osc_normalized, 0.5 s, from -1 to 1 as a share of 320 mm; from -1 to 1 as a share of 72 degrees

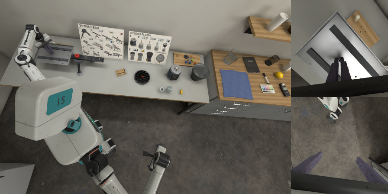R 329 -430 253, 0 0 -100, 90 43 0, 128. L 170 815 143, -1 0 -100, 97 24 -1, 8. Base. Camera 234 -269 1218, 31 20 -93, 77 -63 12

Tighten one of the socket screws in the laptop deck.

[0.000, 0.000, 0.000, 0.000, 0.000, 0.000, -1.00, -0.003, 0.000, 0.000, -0.004, 0.000, -0.417, 0.71, 0.000, 0.000, 0.000]
